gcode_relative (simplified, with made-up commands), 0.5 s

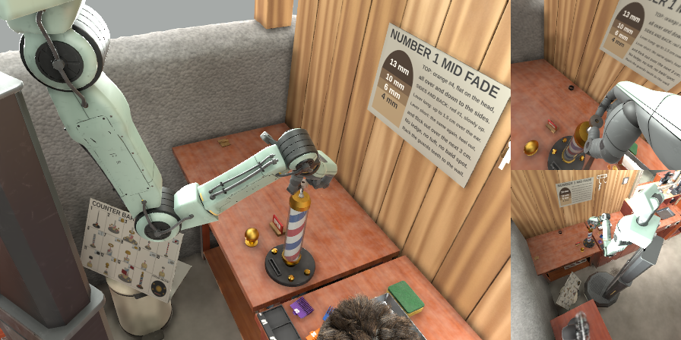R 468 -293 1099, 7 19 -98, 95 -32 0, 13, tips 22 33 128, 23 77 131, 8 53 81, -13 50 72. Base. Camera -323 -575 1836, 68 37 -64, 51 -86 5

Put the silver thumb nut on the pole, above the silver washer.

G91 G1 X-0.7 Y-1.5 Z-11.4 A0.0 B0.0 C0.0 S10.9
